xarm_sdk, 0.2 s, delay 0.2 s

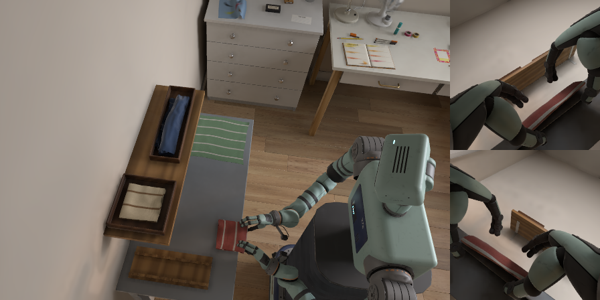R 439 -46 808, 85 34 -40, 40 6 91, 56, tips 13 5 104, 18 74 105, 3 74 105. L 441 35 805, 84 -38 -40, -40 8 -91, 56, tips 13 -5 105, 18 -73 106, 3 -73 106. Base. Camera 515 457 2111, 3 -55 -83, -99 -11 4
right.set_servo_cartesian([438.6, -46.1, 808.5, 113.5, -4.7, 109.7])
right.set_gripper_position(591)
right.move_thumb(12.5, 5.0, 104.2)
right.move_index(17.6, 73.5, 105.1)
right.move_middle(3.2, 73.8, 105.0)
left.set_servo_cartesian([440.6, 35.0, 804.7, -113.4, -4.8, -112.1])
left.set_gripper_position(586)
left.move_thumb(12.7, -5.0, 104.6)
left.move_index(17.6, -73.1, 105.6)
left.move_middle(3.1, -73.2, 105.6)
base.move(0.0, 0.0, 0.0)

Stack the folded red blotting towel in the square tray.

right.set_servo_cartesian([449.0, -45.6, 808.4, 113.5, -4.7, 109.7])
right.move_thumb(12.6, 5.3, 104.2)
right.move_index(17.6, 73.3, 105.0)
right.move_middle(3.3, 73.3, 105.1)
left.set_servo_cartesian([451.4, 34.8, 804.8, -113.5, -4.8, -112.1])
left.set_gripper_position(584)
left.move_thumb(12.8, -4.8, 104.5)
left.move_index(17.6, -73.2, 105.6)
left.move_middle(3.2, -73.3, 105.6)
base.move(0.1, -0.2, 0.0)
